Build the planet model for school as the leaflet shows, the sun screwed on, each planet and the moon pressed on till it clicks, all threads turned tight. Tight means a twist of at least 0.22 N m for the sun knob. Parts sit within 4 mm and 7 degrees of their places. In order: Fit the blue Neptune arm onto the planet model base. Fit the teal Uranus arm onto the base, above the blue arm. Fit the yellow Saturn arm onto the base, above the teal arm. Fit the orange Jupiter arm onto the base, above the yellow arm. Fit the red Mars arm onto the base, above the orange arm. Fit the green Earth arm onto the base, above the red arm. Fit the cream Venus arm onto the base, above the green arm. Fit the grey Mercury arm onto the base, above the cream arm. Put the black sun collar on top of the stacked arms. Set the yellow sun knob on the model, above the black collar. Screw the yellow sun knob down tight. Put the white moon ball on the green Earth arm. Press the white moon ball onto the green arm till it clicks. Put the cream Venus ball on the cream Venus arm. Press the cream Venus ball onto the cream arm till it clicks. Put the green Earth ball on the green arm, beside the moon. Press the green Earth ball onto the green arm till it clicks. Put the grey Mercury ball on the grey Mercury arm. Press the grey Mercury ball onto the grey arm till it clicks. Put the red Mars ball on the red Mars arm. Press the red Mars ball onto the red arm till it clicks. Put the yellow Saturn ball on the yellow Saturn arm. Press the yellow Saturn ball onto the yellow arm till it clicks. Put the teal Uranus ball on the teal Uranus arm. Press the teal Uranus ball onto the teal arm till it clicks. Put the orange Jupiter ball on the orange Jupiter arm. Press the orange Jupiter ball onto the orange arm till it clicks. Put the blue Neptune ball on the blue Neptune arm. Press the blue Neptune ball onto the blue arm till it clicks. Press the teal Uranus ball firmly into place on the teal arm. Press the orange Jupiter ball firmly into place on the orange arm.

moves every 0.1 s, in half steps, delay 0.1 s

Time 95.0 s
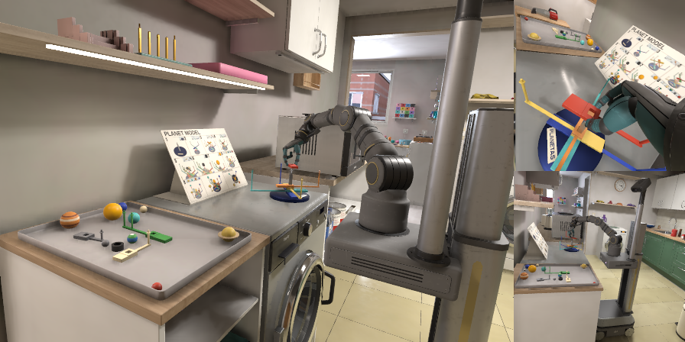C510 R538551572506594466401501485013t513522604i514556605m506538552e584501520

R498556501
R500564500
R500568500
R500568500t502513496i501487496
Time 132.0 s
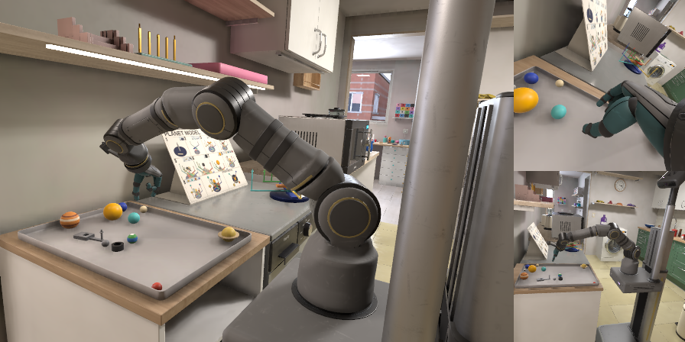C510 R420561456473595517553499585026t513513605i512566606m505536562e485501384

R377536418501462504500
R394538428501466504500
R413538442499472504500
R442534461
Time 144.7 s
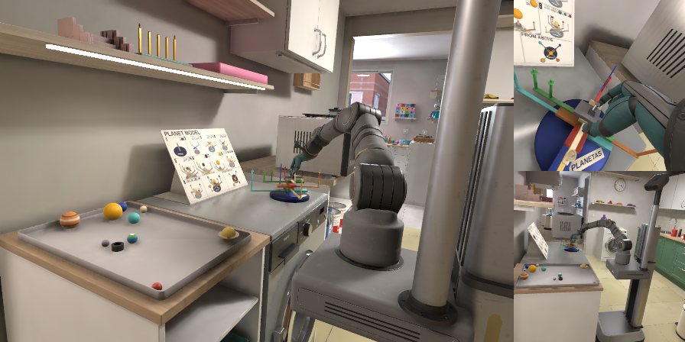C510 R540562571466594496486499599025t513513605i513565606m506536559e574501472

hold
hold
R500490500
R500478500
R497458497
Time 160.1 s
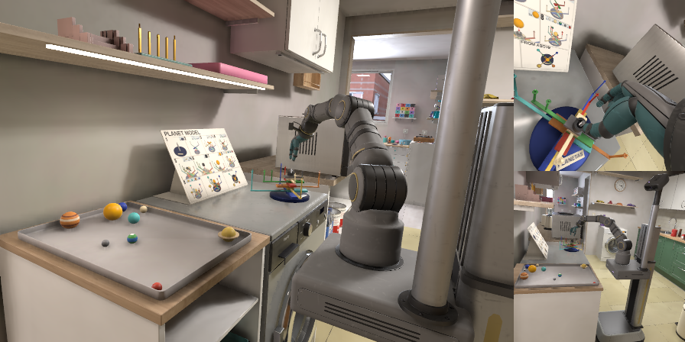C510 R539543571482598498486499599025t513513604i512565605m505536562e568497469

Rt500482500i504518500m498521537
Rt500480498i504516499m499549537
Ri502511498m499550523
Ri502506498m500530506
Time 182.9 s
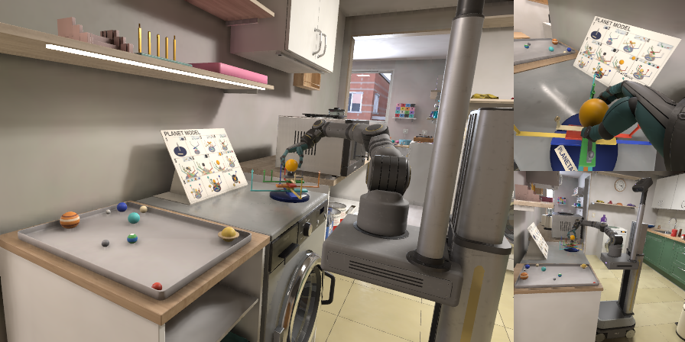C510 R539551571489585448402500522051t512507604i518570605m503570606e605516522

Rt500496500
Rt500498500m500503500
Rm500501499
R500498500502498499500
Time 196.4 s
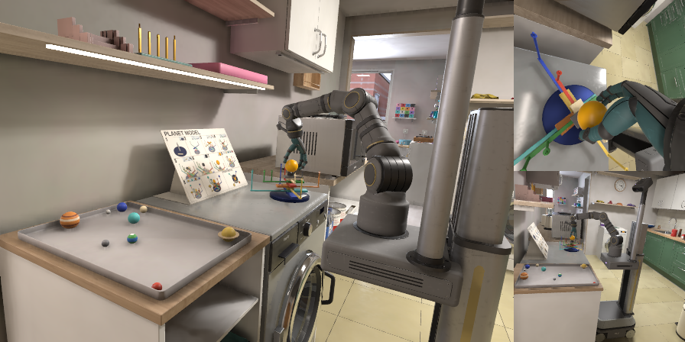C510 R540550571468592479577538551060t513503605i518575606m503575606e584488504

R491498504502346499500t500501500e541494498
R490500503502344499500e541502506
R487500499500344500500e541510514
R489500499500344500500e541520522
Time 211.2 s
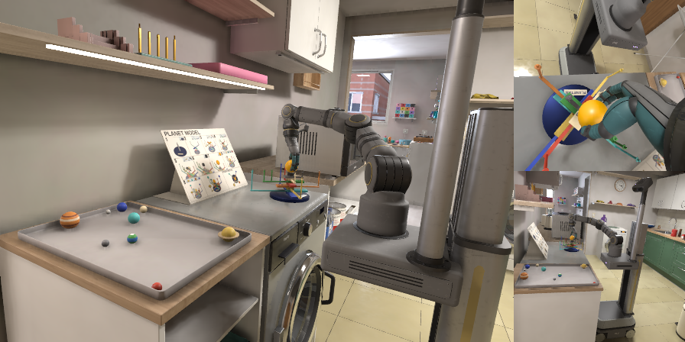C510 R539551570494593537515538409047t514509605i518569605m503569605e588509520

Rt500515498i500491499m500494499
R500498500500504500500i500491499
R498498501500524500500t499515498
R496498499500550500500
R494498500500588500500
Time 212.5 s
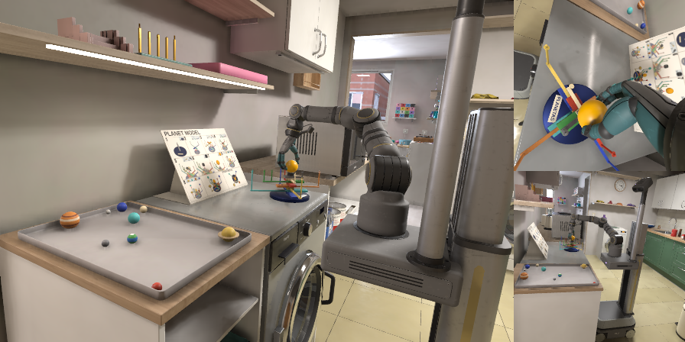C510 R538551570538592508409538482046t513510604i518569605m504569605e596501515

R501498512501656502500
R503498512501656502500
R505498511500656500500
R509498510500654500500e474456461
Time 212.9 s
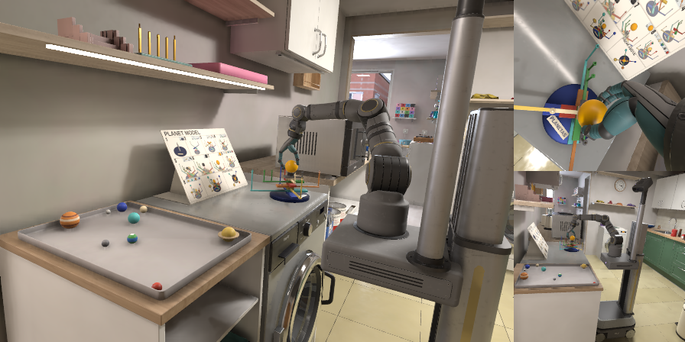C510 R538551571530592477427538556046t513510604i518569605m504569605e596493509

R510498508502654499500e468464465
R512498505502656499500e466472472
R511498503502656499500e461480477
R513498501502656499500e459490484
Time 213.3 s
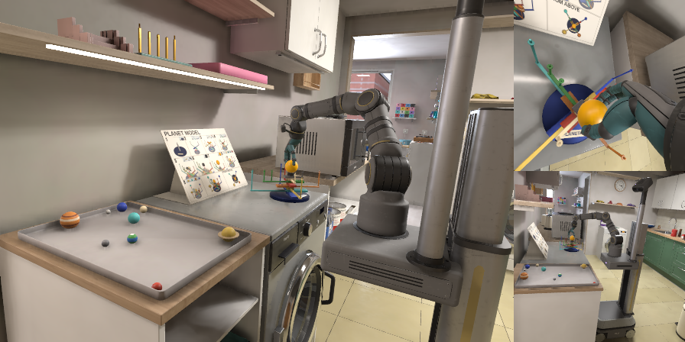C510 R539551571503592462493538592046t514510604i518569605m504569605e590488504

R512498499502656499500e459498492
R512498497502656499500e460506498
R509498496502656499500e460512506
R508498492501656498500e462516512
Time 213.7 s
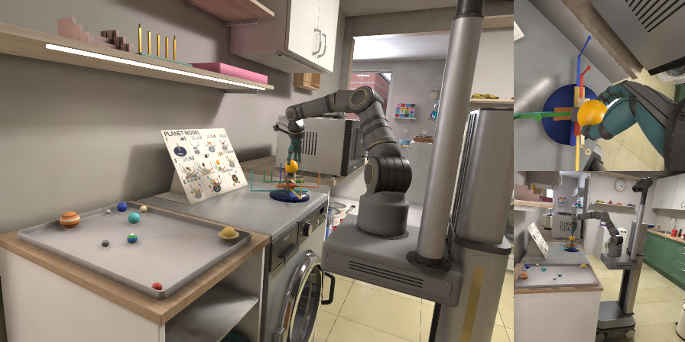C510 R539551571473592473565538566046t513509604i518568605m504568605e584488503

R506498490499654498500t500511499i499494499m500497499
R503498489499654498500t501504500i500498500m500499500
R501498489500650500500t501499500i500501500m500501500
R499498490499632498500t501499500i500501500m500501500
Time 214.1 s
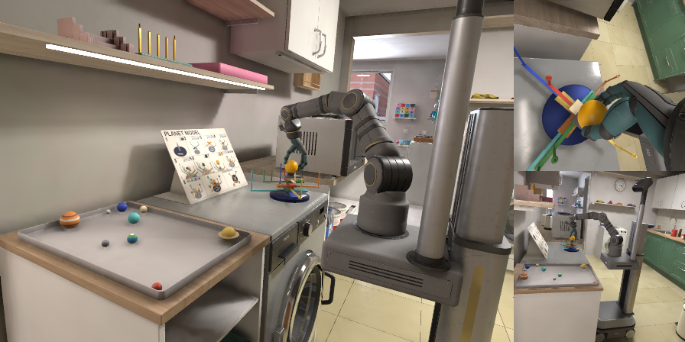C510 R540551571462593502592538495047t512509604i518569605m504569605e579491506

R500498492499602498500t501498500i500502500m500502500
R499500496499544498500t501498500i500502500m500502500
R500500500500484500500t500495500i500505500m500505500
R502498506500424500500t500496500m500504500e517488494
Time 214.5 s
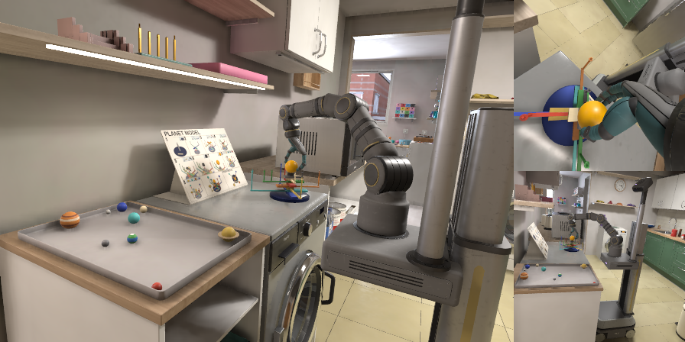C510 R540551570469593520579537451052t513506604i518571605m504571605e576493507

R503498510500384500500
R499500511500360500500
R497500511500350500500
R494498510500346500500t499500500
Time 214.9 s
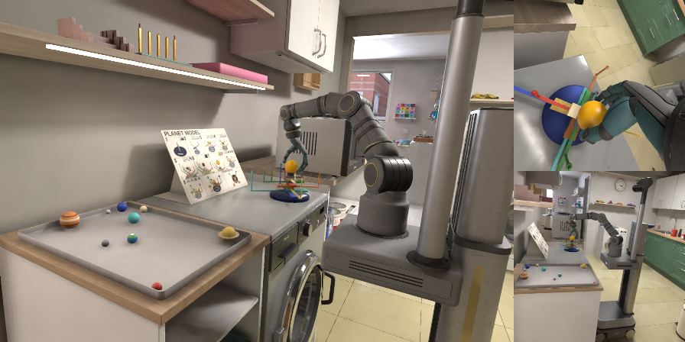C510 R540551571462593498593538504059t513503604i518575605m504575605e580490505

R494498510500344500500e538482488
R492498508500344500500e542488493
R491500506500344500500e545494499
R490500503500344500500e542498504
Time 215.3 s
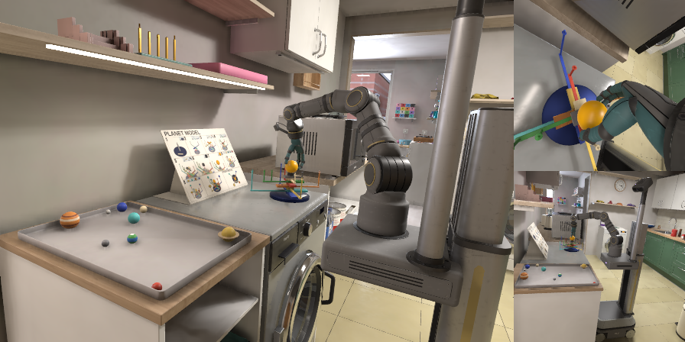C510 R539551572477593470558538572059t512503604i518575605m504575605e586488503

R490500501500344500500e542506512
R489498499500346500500e542514518
R489498497500346500500e542524526
R490498494501346502500
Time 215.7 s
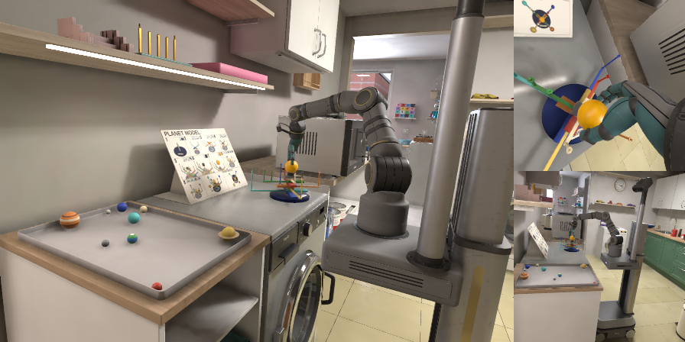C510 R539551571507592463484538591059t512503604i518575605m504575605e593489506

R492500494501346502500
R494500493501344502500
R496500491500344500500
R497500490500344500500e503556543
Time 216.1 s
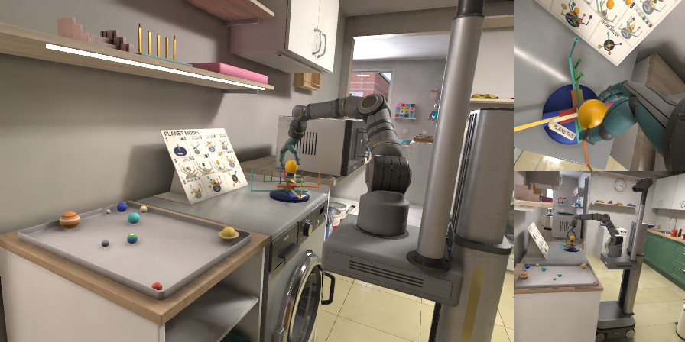C510 R538551571532593480421538548059t512503604i518575605m504575605e597495512

R499500490498346501500e494558541
R502500491498346501500e483554537
R504500491498346501500e475548529
R506500490500344500500e469540525
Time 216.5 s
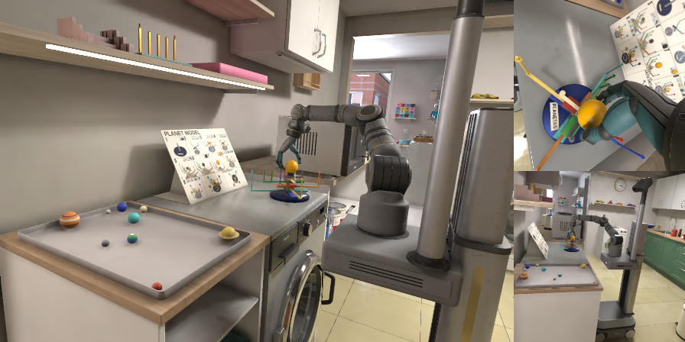C510 R538551570536593511411538473059t512503604i518575605m504575605e595504517

R508500492500344500500t500504500i499497500m500497500
R509500496500344500500t500506500i499494500m500495500
R510500497500348500500m500495500
R508500498499368498500t500505500i500495500m500495500
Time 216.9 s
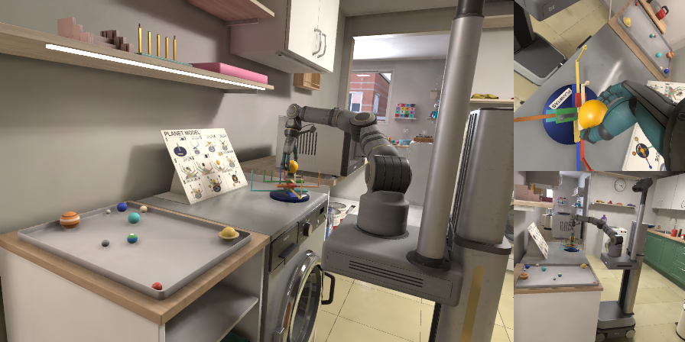C510 R539551570515593535462538416052t512507604i517571605m504572605e590508520

R506498498499396498500t500505500i501500500m499500500
R504498499499434498500t500505500i500501500m500501500
Ri500497500m500499500
R500500500t500509500i500493500m501495500
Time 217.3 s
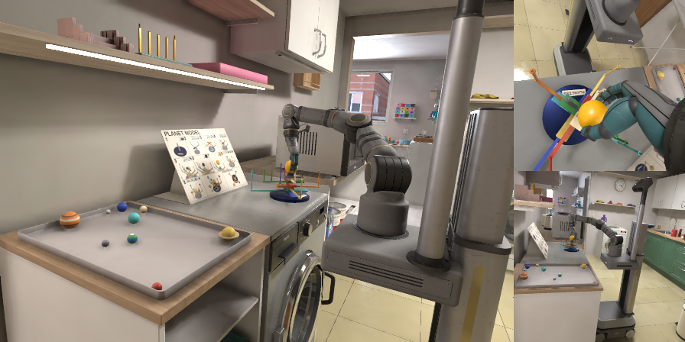C510 R540551570495593537512538408049t513509604i518571605m503571605e588508520

Rt500514498i500490499m500493499
Rt499514498
Rt499515498i500491499m500494499
R498500499500512500500
R496500499500534500500t498514498
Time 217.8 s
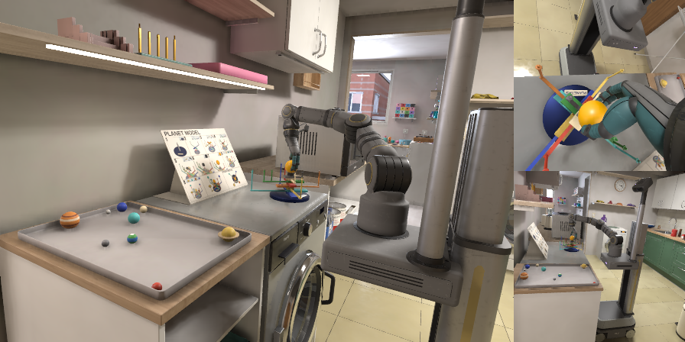C510 R540551570494593537515538409046t514510604i518569605m503570605e588508520

R494500500500568500500e507504502
R490500501500606500500
R488500501501632502500
R486500504501648502500
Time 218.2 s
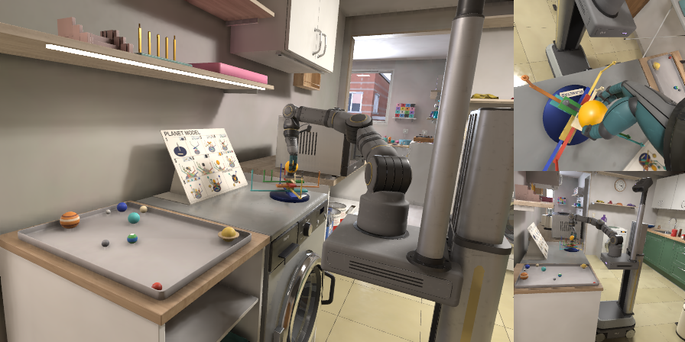C510 R539551570509593537480538410046t512510604i519569605m503570605e590508520

R487500507501654502500
R488500509498656501500e533472483
R490500511498656501500e532468481
R493500512500654500500e528462474
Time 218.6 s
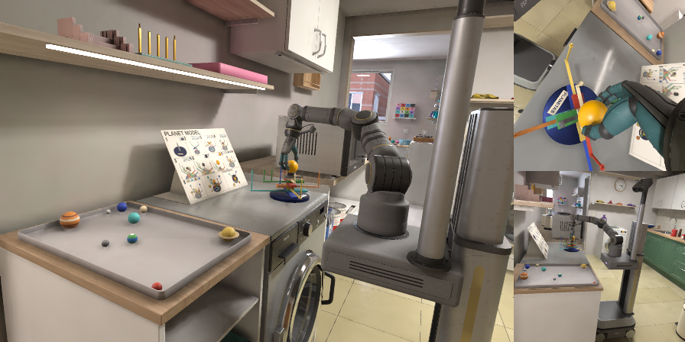C510 R539551570533593518419538455046t512510604i519568605m503569605e595504517

R495500514501654502500
R500500515502654501500
R502500514501656502500t501515498i498492499
R505500513500656500500e487450458
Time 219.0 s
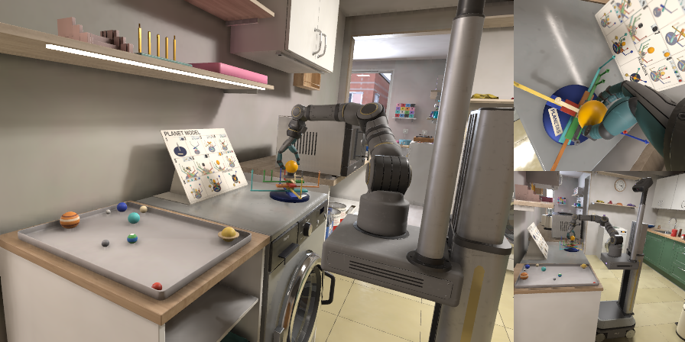C510 R538551570536593488412538530046t512510604i519568605m503569605e597496512

R507500513500656500500e477454460
R511500512500656500500e472460464
R513500509502656499500e464466466
R514500505502656499500e462476473
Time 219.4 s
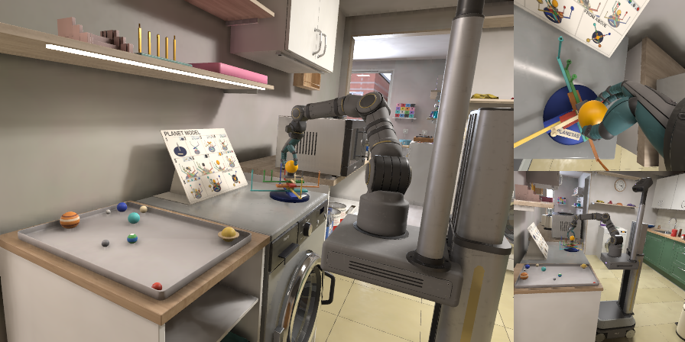C510 R538551571514592464465538585046t512510604i519568605m503569605e593489506

R513500503501656498500
R512500499501656498500
R508498498501638498500t506515499
R506498498501610498500
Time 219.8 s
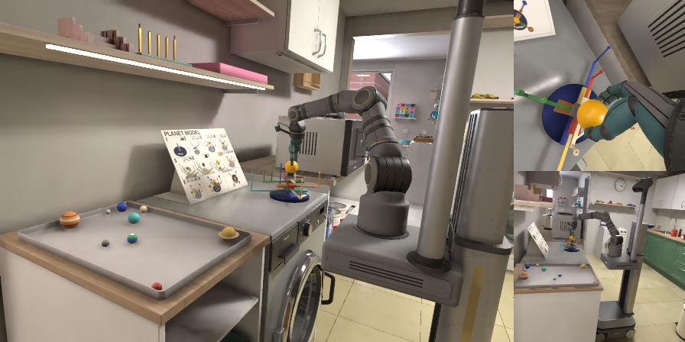C510 R539551571483592466541538583045t507510604i518569605m503568605e586487503

R499500502500500500500t511515499i499491499
hold
Rt513515498i498491499
hold
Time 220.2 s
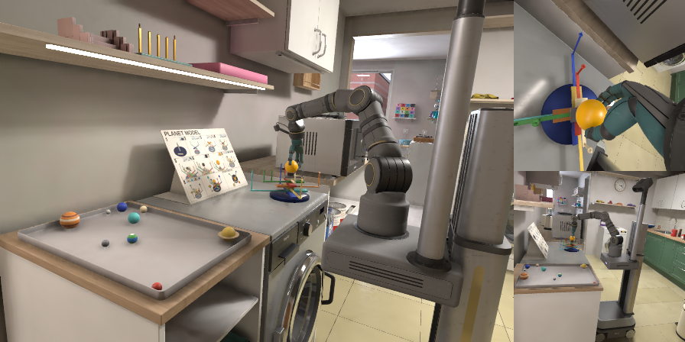C510 R540551571479592468552538577046t510509604i517568605m503567605e586487503

hold
hold
R493500504500506500500t507524496i500487499m500495499
R489500505502514499500t508532492i500481497m500493498
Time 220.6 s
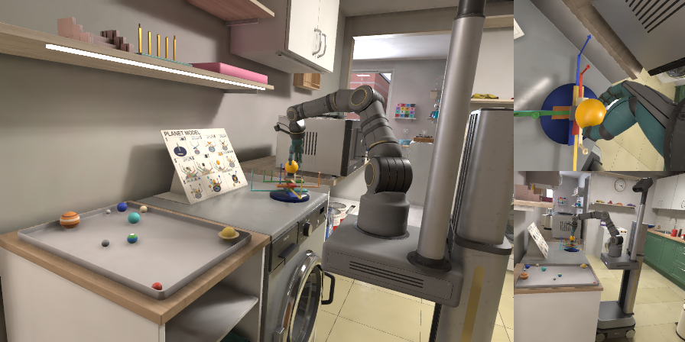C510 R540551571480593468549538579046t511509604i516568605m503567605e586487503

R489500505502522499500t508533492
R491500504500524500500t509534491i500480496m501491498
R493500504500526500500
R493500504500526500500t513533492
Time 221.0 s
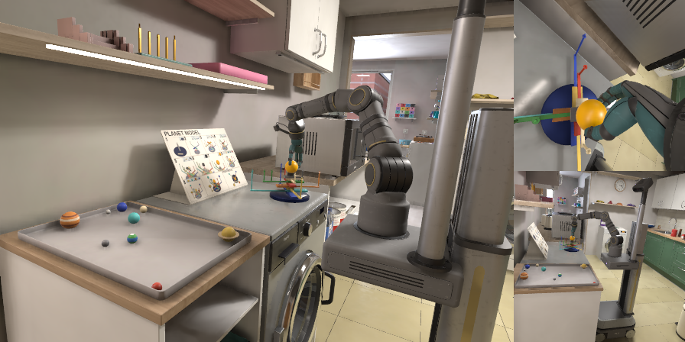C510 R540551571477593471557537573044t507510604i516568605m503567605e585487503

R495500503500526500500
R495500503500524500500
R495500503500520500500t516533491m500490498
R493500504500516500500e498508509
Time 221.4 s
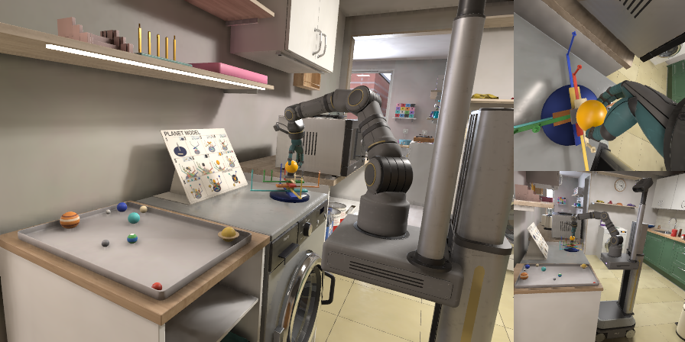C510 R540551571473593474566537565044t505510604i517568605m504567605e584487503

R493500504500512500500t518533491
R493500504500510500500
R493500504500510500500t519534491m500490498
R493500504498510501500
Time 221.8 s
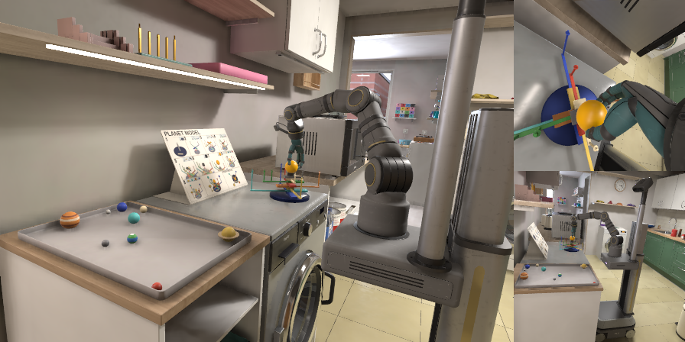C510 R540551571472593476570537561044t505511604i517568605m503567605e584488503

R493500504498510501500t520534491i499480496
R493500504498510501500
R493500504500510500500t521534490m500490498
R493502504500512500500
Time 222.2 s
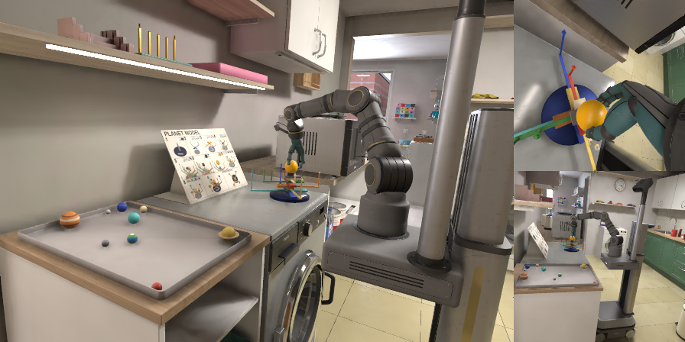C510 R540551571470593477572537558044t506511604i517568605m503567605e584488503

R493502506499512498500
R495502505498512499500
R496500507498510499500
R499502502500500500500
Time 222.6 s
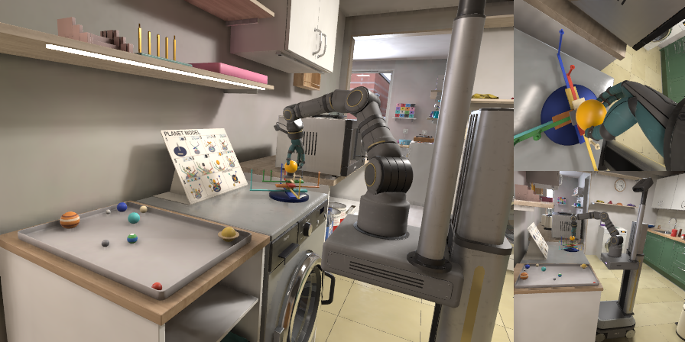C510 R540551571470593478575537554044t507510604i517568605m502566605e583488503

hold
hold
R497502505
hold
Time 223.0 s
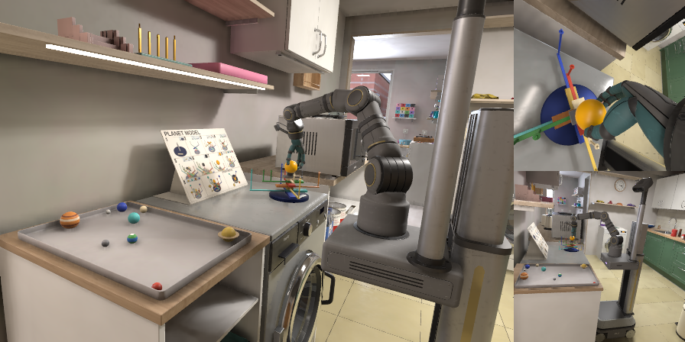C510 R540551571470593479574537556044t509510604i518568605m502566605e584487503

R499500502500500500500
hold
hold
hold
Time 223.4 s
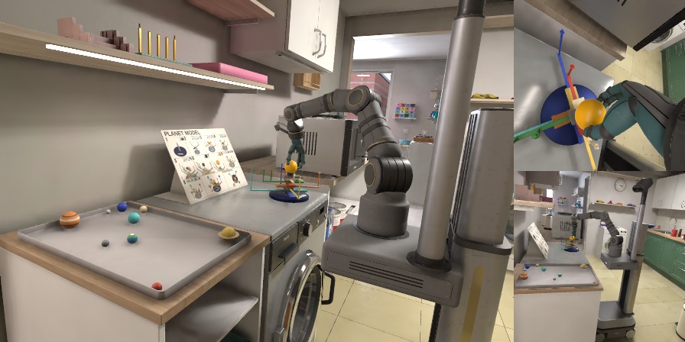C510 R540551570470593479574537557044t510510604i518568605m502565605e584487502

Rt515533491m500493498
R497502505t509516498i499490499m500497499
R495500505498504499500t499500500i500501500m500501500
R496500507t500499500
R495500505t501499500i500502500m500502500
Rt502499500i500502500m500502500
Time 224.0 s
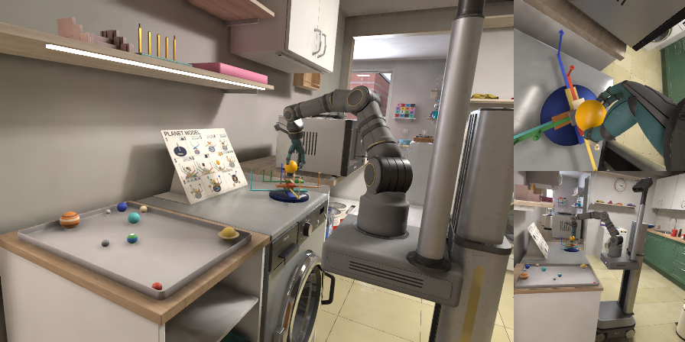C510 R540551571470593479575537555049t507507604i518569605m502567605e583488503

Rt502498500i500504500m500503500
Rt503493500i500508500m501509500
Rt504493500i500506500
Rt503497500i500503500m501505500
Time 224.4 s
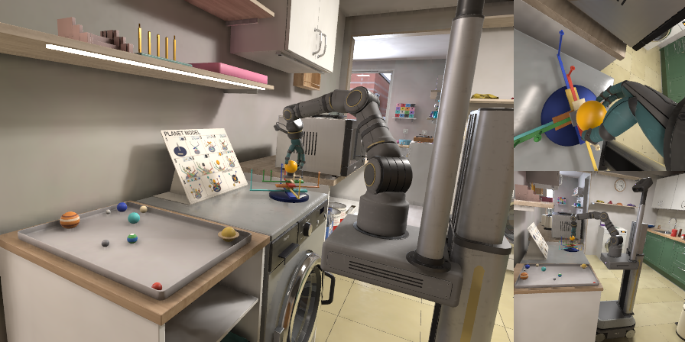C510 R539551571470593478575537555061t511502604i518576605m503575605e583488503

Rt502501500i500499500
R500498500i500499500
R500494500
R500490500
R500484500
R498472501
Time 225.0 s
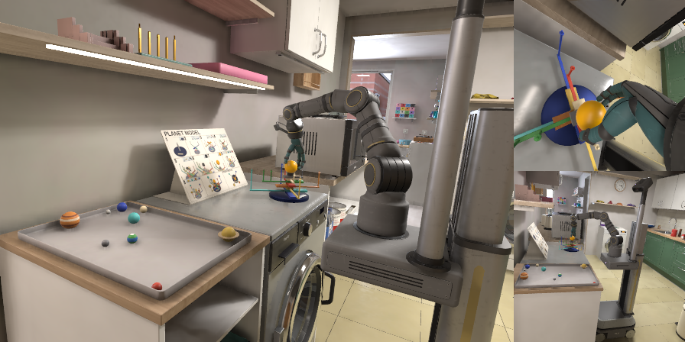C510 R539550571470593478575537555061t513502604i518576605m503576605e583488503

R498456501
R498444501
R500438500
R500444500
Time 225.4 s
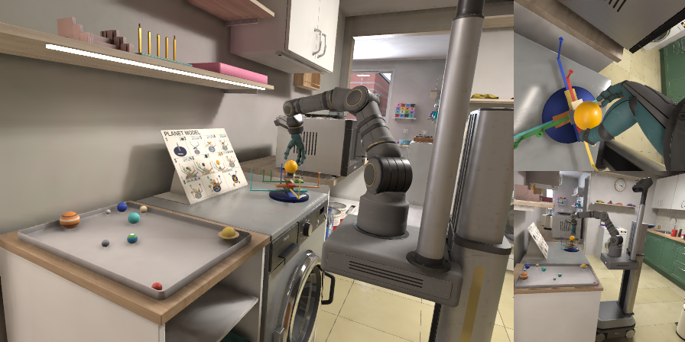C510 R539544571470593478575537555061t513502604i518576605m503576605e583487502

R500456500
R500472500
hold
hold
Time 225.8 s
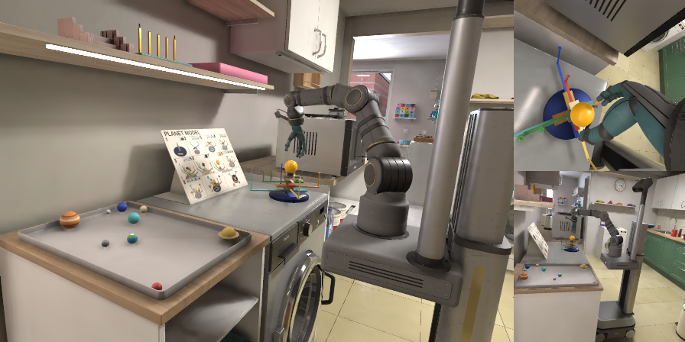C510 R539537571470593478575537555061t513502604i518576605m503576605e582487502

hold
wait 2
Rt500499500i499502500m500494499
Rt500495500i498507500m500481492
Rt500490500i496511499m501465474
